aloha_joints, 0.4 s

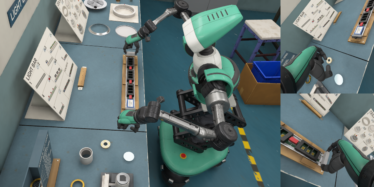R joints 146 74 -117 132 -111 71 -119, 513 -230 838, -1 -3 -100, 100 1 -1, 32, tips 14 13 124, 15 75 125, 6 45 63, -10 43 56, -22 41 51. L joints 129 89 -87 94 109 -79 -27, 523 443 920, -1 0 -100, -83 56 1, 11, tips 17 -29 106, 18 -65 108, 7 -44 74, -10 -40 66, -21 -39 59. Torso joints 92. Base. Camera 593 1176 1852, -9 -71 -69, -99 1 12
[2.251, 1.560, -1.523, 1.649, 1.900, -1.372, -0.469, 0.11, 0.017, -0.029, 0.106, 0.018, -0.065, 0.108, 0.007, -0.044, 0.074, -0.010, -0.040, 0.066, -0.021, -0.039, 0.059, 2.545, 1.297, -2.048, 2.311, -1.932, 1.232, -2.084, 0.33, 0.014, 0.013, 0.124, 0.015, 0.075, 0.125, 0.006, 0.045, 0.063, -0.010, 0.043, 0.056, -0.022, 0.041, 0.051, 0.092, 0.000, 0.000, 0.000]

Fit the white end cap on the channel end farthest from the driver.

[2.251, 1.560, -1.523, 1.650, 1.900, -1.372, -0.469, 0.11, 0.017, -0.029, 0.106, 0.017, -0.065, 0.107, 0.007, -0.044, 0.074, -0.010, -0.040, 0.066, -0.021, -0.039, 0.060, 2.538, 1.298, -2.051, 2.311, -1.940, 1.229, -2.065, 0.17, 0.015, 0.031, 0.121, 0.017, 0.057, 0.121, 0.006, 0.045, 0.063, -0.011, 0.043, 0.056, -0.021, 0.041, 0.051, 0.092, 0.000, 0.000, 0.000]
